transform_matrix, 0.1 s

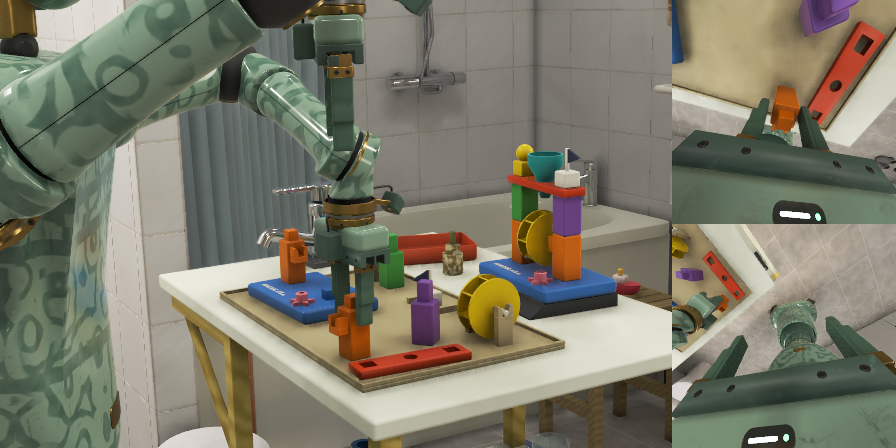R 411 14 339, 0 0 -100, 0 -100 0, 110. L 435 253 69, 0 0 -100, 49 -87 0, 41. Base. Camera 342 -1116 485, 5 98 -21, 100 -6 -4
right matrix: 1.000 0.001 -0.002 0.411 0.001 -1.000 0.000 0.014 -0.002 0.000 -1.000 0.339; gripper: 0.110
left matrix: 0.874 0.485 -0.001 0.435 0.485 -0.874 0.005 0.253 0.002 -0.005 -1.000 0.069; gripper: 0.041
base: 0.000 0.000 0.000

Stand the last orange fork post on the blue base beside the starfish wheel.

right matrix: 1.000 0.001 -0.001 0.411 0.001 -1.000 0.000 0.014 -0.001 0.000 -1.000 0.340
left matrix: 0.874 0.486 0.000 0.435 0.486 -0.874 0.004 0.253 0.002 -0.004 -1.000 0.070; gripper: 0.014
